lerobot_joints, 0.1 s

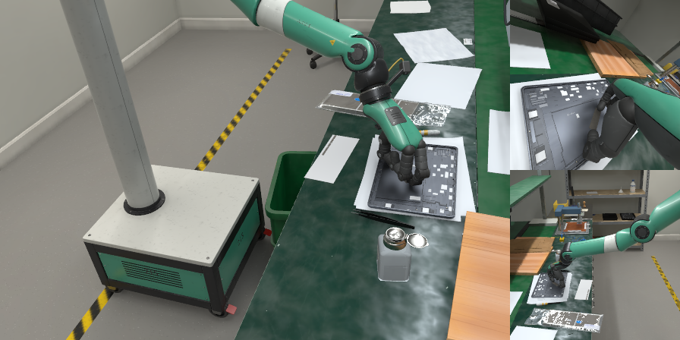R joints 17 43 30 -26 -45 46, 795 -271 4, -1 2 -100, 65 -76 -2, 30, tips 25 22 133, 25 92 134, 8 54 93. Camera 848 -1135 633, -34 75 -57, 94 34 -11
{"j1.pos": 17.4, "j2.pos": 42.7, "j3.pos": 30.3, "j4.pos": -25.8, "j5.pos": -44.5, "j6.pos": 46.3, "grip.pos": 25, "thumb_x.pos": 24.9, "thumb_y.pos": 22.4, "thumb_z.pos": 132.8, "index_x.pos": 24.7, "index_y.pos": 91.5, "index_z.pos": 133.5, "middle_x.pos": 8.4, "middle_y.pos": 54.1, "middle_z.pos": 92.9}

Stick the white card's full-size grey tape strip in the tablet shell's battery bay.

{"j1.pos": 17.5, "j2.pos": 43.4, "j3.pos": 28.0, "j4.pos": -26.1, "j5.pos": -43.9, "j6.pos": 46.8, "grip.pos": 26, "thumb_x.pos": 24.2, "thumb_y.pos": 24.0, "thumb_z.pos": 133.0, "index_x.pos": 22.9, "index_y.pos": 97.4, "index_z.pos": 137.5, "middle_x.pos": 8.4, "middle_y.pos": 54.0, "middle_z.pos": 93.2}
